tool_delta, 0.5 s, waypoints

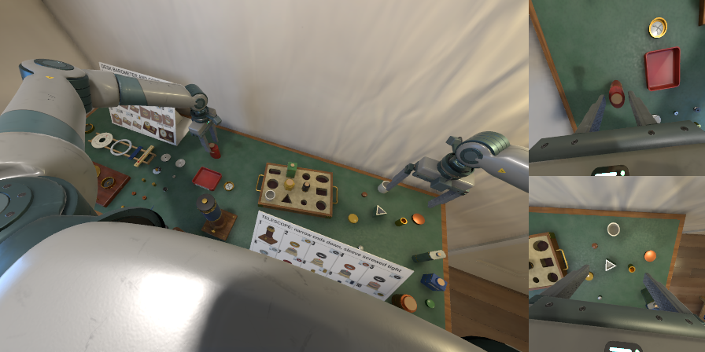R 507 633 283, 0 100 0, 88 0 -47, 128. L -244 723 579, 0 100 0, -41 0 -91, 54. Base. Camera 811, 0 87 49, 100 0 0

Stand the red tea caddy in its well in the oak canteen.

R500500500 L501500529500500500500 B500500500
